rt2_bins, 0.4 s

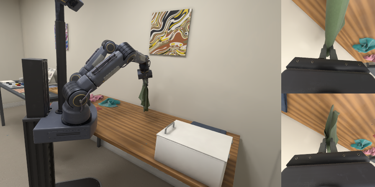R 574 143 338, 30 34 -89, -94 28 -21, 12. L 633 337 340, 30 34 -89, -94 28 -21, 10. Base. Camera 117 -1020 550, 33 92 -23, 94 -32 8

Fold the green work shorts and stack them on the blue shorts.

0 127 146 129 128 122 104 236 145 139 129 128 120 105 237 128 128 128
